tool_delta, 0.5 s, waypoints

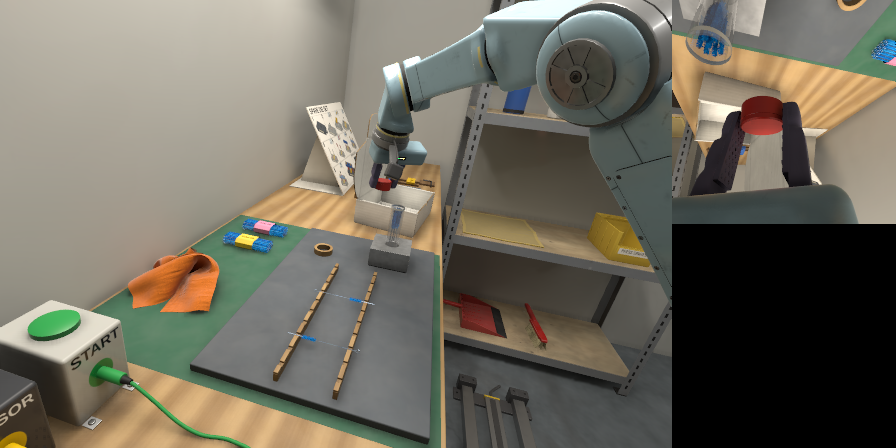R 101 189 697, -9 94 32, -96 -1 -26, 33. Base. Camera 364, 4 39 92, 100 -10 0

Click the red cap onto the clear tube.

R540479484500500501489 B500500500
